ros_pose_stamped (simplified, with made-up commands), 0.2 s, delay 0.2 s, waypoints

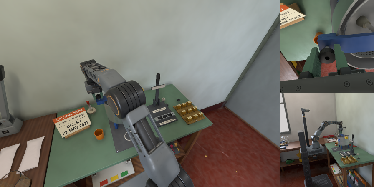R 609 112 280, 0 0 -100, -2 -100 0, 29. Base. Head -27 40. Camera 16 128 749, 68 -35 -64, -45 -89 0
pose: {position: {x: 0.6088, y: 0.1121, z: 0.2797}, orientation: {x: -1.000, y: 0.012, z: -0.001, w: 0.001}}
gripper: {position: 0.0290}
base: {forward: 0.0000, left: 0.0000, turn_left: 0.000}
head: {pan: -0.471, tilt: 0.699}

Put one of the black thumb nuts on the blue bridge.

pose: {position: {x: 0.6088, y: 0.1123, z: 0.2686}, orientation: {x: -1.000, y: 0.017, z: -0.001, w: 0.004}}
gripper: {position: 0.0000}
base: {forward: 0.0011, left: 0.0000, turn_left: 0.000}
head: {pan: -0.463, tilt: 0.700}
